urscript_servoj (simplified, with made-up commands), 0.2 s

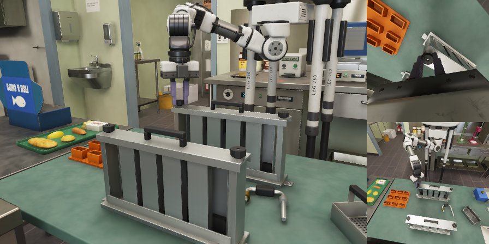R joints 52 113 -100 93 -69 80 164, 782 -62 199, 2 -2 -100, -80 60 -3, 24. Torso joints 676. Base. Camera 1484 522 387, -75 -61 -27, -63 78 -3
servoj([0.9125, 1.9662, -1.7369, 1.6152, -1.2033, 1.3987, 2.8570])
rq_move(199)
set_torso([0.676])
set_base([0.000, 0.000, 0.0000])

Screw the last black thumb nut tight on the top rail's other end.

servoj([0.9128, 1.9706, -1.7409, 1.6219, -1.2075, 1.3919, 2.8839])
rq_move(164)
